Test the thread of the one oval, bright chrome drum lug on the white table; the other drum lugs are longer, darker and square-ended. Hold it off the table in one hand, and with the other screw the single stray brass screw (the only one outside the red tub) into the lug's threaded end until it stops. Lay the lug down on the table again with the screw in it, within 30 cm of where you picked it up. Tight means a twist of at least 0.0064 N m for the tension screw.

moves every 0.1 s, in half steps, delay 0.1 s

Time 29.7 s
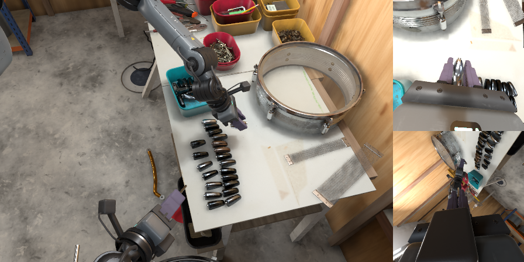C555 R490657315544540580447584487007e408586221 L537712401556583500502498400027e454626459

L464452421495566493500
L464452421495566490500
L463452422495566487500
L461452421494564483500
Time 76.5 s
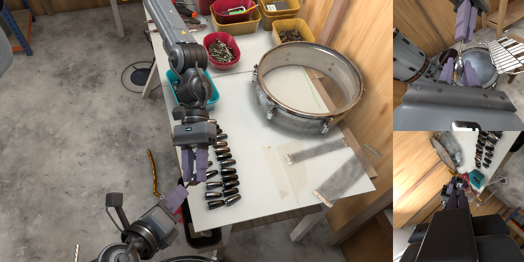C555 R492658318544540581437577496007e410589223 L499666327501540408416550521027e463616455

R500500500548544587500
R500502500548544587500
R500504500548542587500e490520496
R500500500548542587500
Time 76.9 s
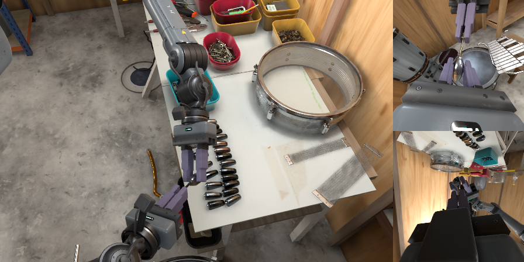C555 R492658318544540580410516541007e408593222 L499666327501540408416550521027e463615455

R500500500548544587500
R499500501548544587500e491516498
R499500501548544587500
R499500501548544587500
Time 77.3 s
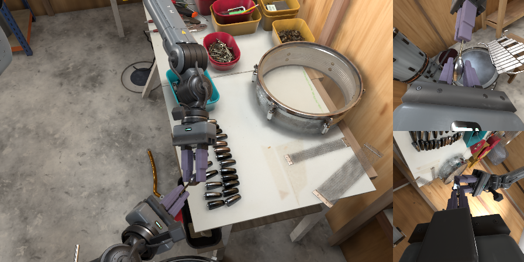C555 R492658318544540580443443559007e406598221 L499666327500540408416550522027e463615455

R499500501548542587500
R499500501548542587500
R500500500548544587500e494514500
R499502501548544587500
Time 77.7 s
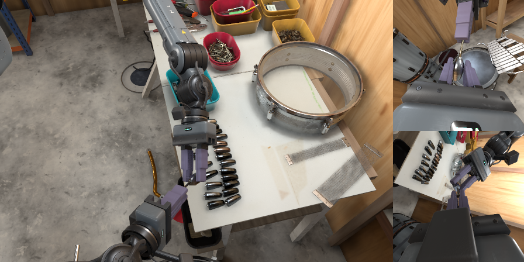C555 R492658318544540580513409539007e403602221 L499666327500540408416550522027e463615455

R499500501548542587500
R499500501549542588500
R500500500548544587500e493514502
R500500500548544587500
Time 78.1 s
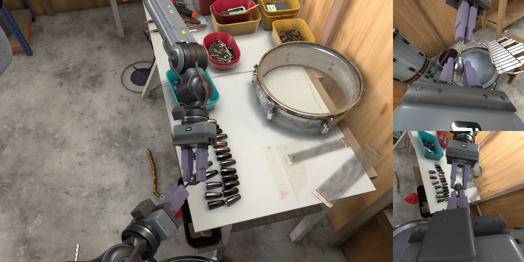C555 R492658319544540581575434492007e402606221 L499666327501540408416550521027e463615455

R500500500548542587500
R500500500548542587500
R500500500548544587500e496514502
R500500500548544587500
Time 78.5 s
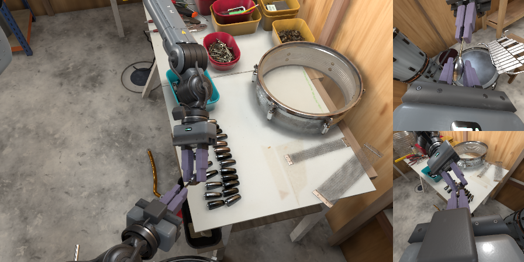C555 R492658319544540580587503451007e400610222 L499666327501540408416550521027e463615455

R500498500548542587500
R500500500548542587500
R501500499548544587500
R501500499548544587500e497514506
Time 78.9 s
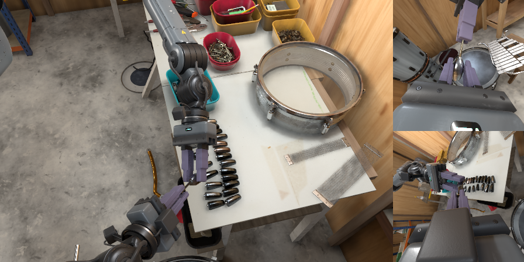C555 R492658319544540581542570442007e399614223 L499666327501540408416550521027e463615455

R501500499548544587500
R501500499548544587500
R500502500545540582509
R500500500528524550500
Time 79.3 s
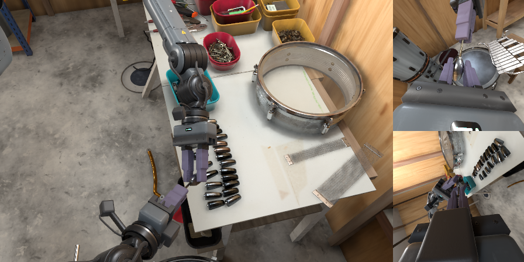C555 R492658318544540580469591472007e397619224 L499666327501540408416550521027e463615455

R500500500509508517500
hold
hold
hold
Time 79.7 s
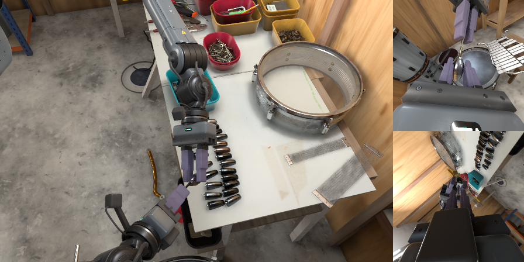C555 R492658318544540581447584487016e397620225 L499666327501540408416550521027e463615455

hold
hold
R500498500480482463500e504486496
R500500500460464425500
R500500500454458414500
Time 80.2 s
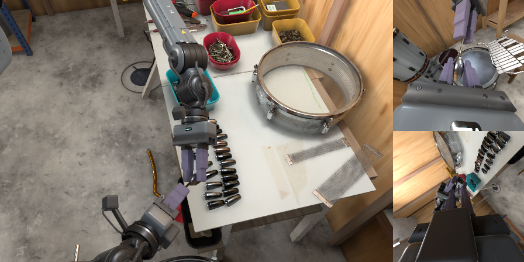C555 R492658318544540580475592468016e397618224 L499666327501540408416550521027e463615455

R499500501452456413500
R500500500451456412500e510476493
R501500499452456413500
R501500499452456413500
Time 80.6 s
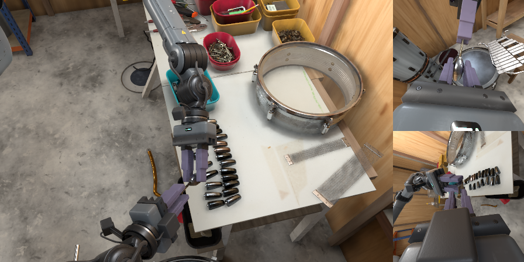C555 R492658319544540581539572443016e398615223 L499666327501540408416550521027e463615455

R500500500452458413500
R499500501452458413500e507478495
R500500500452456413500
R501500499452456413500
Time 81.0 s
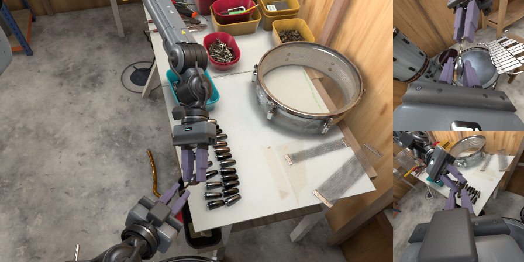C555 R492658319544540580586506450016e400611222 L499666327501540408416550521027e463615455

R500500500452456413500
R500498500452458413500
R500500500452458413500e510478498
R500500500452456413500
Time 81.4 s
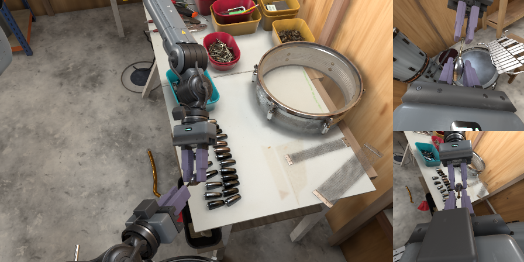C555 R492658318544540580576436490016e401607221 L499666327501540408416550521027e463615455

R500500500452456413500
R500502500452456413500
R499500501452456413500e508480500
R500500500452458413500
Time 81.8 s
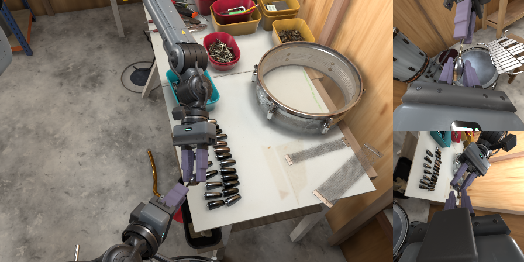C555 R492659318544540581516409537016e403603221 L499666327501540408416550521027e463615455

R500498500452456413500
R500500500452456413500e511480502
R500500500452456413500
R500500500452456413500
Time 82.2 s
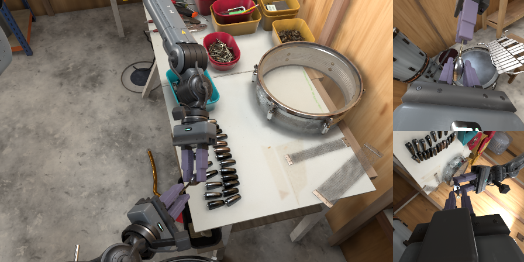C555 R492658319544540580445441559016e405598221 L499666327501540408416550521027e463615455

R500500500452456413500e511476502
R500500500452456413500
R500498500452456413500
R500500500454456414500
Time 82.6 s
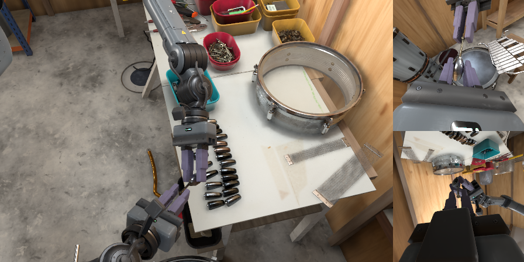C555 R492658318544541580410513542016e408593222 L499666327501540408416550521027e463615455

R500500500454456414500e513480507
R500500500452456413500
R501500501455460418500
R500500500472476450500
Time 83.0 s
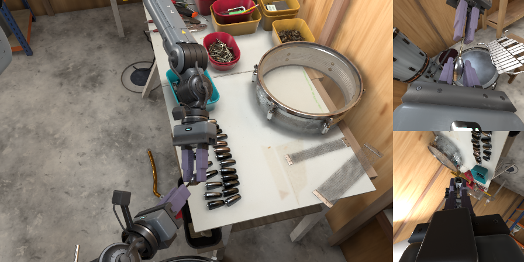C555 R492658319544540580434576498016e410589223 L499666327501540408416550521027e463615455

R500500500491492483500
hold
R500500500501500501497
R500500500
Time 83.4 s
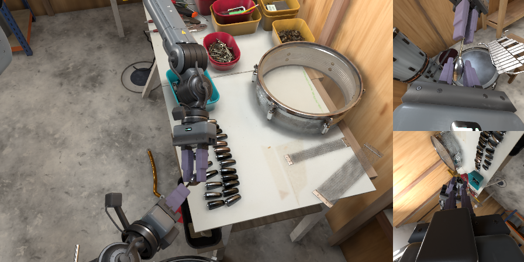C555 R492658319544540580447584487016e411588223 L499666327501540408416550521027e463615455

R500500500500500500500
R500500500500500500497
hold
R500500500500500500497
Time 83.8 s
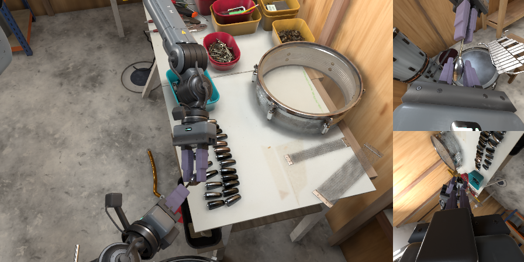C555 R492658319544540580447584487011e411588223 L499666327501540408416550521027e463615455

hold
hold
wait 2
R500500500520518537500e499502499
R500500500540538575500
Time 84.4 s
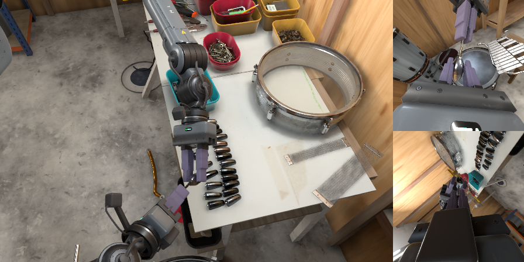C555 R492658319544540580443582490007e411588223 L499666327501540408416550521027e463615455

R500500500548544587500
R500500500548544587500
R500500500548544587500
R500500500548544587500e490516496
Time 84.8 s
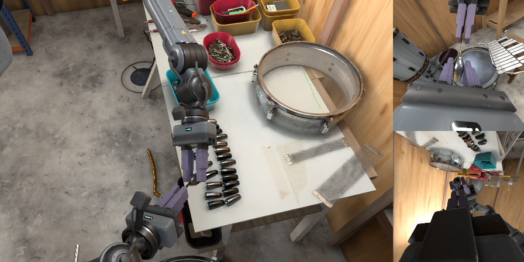C555 R492658319544541580410525536007e409592222 L499666327501540408416550521027e463615455

R500500500548544587500
R500500500548544587500
R499502501548544587500
R499500501549542586500e493516499
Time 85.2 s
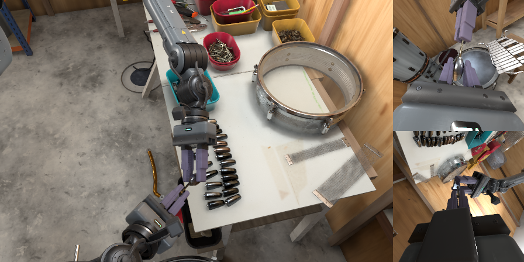C555 R492658319544541580436451560007e406597221 L499666327501540408416550521027e463615455

R500500500548542587500
R500500500548544587500
R500500500548544587500
R499500501548542587500
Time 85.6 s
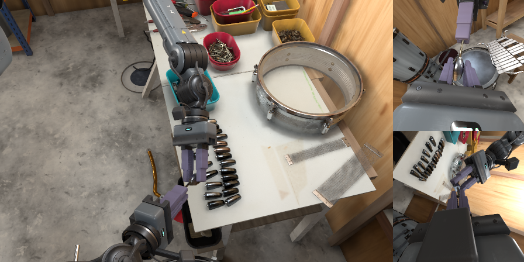C555 R492658319544540580504410543007e404601221 L499666327500540408416550521027e463615455

R500500500548544587500e494514500
R500500500548544587500
R500500500548544587500
R500500500548542587500
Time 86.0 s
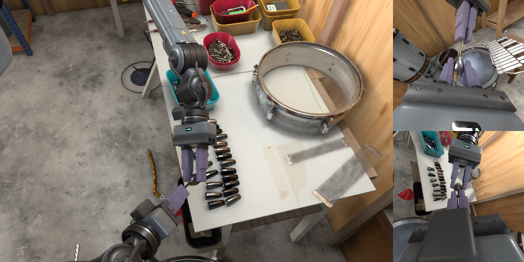C555 R492658319544540580569428498007e402605221 L499666327501540408416550521027e463615455

R499500501548542587500
R500500500548544587500e494514503
R500500500548544587500
R500500500548542587500
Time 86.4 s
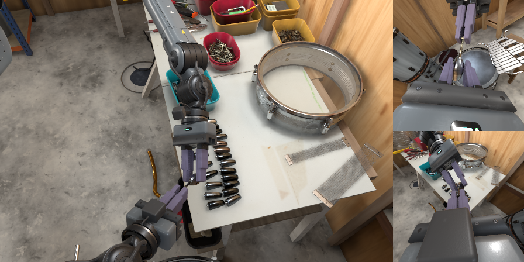C555 R492658319544540580587503451007e400610222 L499665327501540408416550521027e463615455

R499500501548542587500
R500500500548544587500
R500500500548544587500e494514503
R500500500548544587500
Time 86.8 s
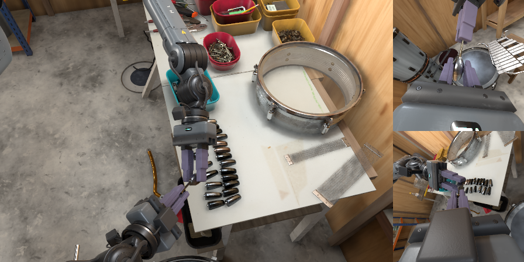C555 R492658319544540580550564441007e399614223 L499666327501540408416550521027e463615455

R500500500548544587500
R500500500548542587500
R500500500548542587500e497516506
R500500500545540582508
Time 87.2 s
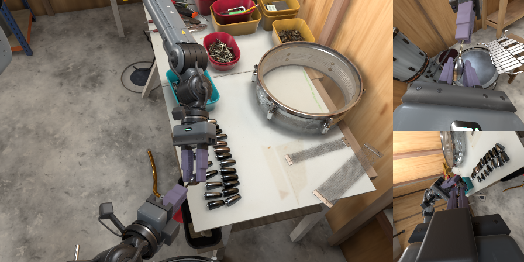C555 R492658319544540580469591471007e397619224 L499666327501540408416550521027e463615455

R500500500528526550500
R500500500509510517500
hold
hold
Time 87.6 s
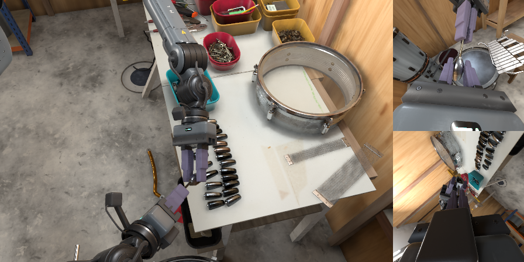C555 R492658319544540580446583488013e397620225 L499666327501540408416550521027e463615455

hold
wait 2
R500500500480480463500
R500500500460462425500e508480494
R500500500454456414500
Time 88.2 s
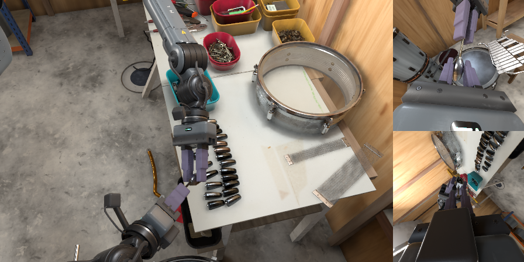C555 R492658319544540580458588479015e397620224 L499666327501540408416550521027e463615455

R500500500452456413500
R500500500452458413500
R500500500452456413500e508478494
R501500499452456413500
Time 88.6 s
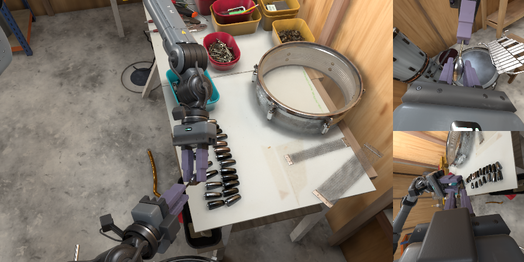C555 R492658319544540580530578445015e398616223 L499666327501540408416550521027e463615455

R501500499452458413500
R499500501452456413500
R499500501452456413500e510474495
R500498500452456413500
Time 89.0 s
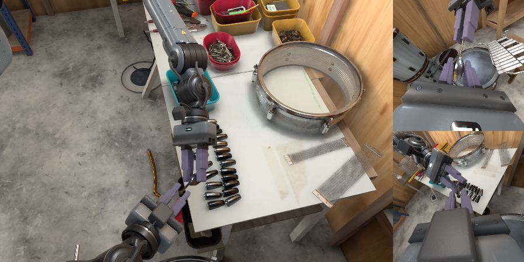C555 R492659319544540581583516447015e400611222 L499666327501540408416550521027e463615455

R501498499452456413500
R500500500452456413500
R500500500452456413500
R500500500452458413500
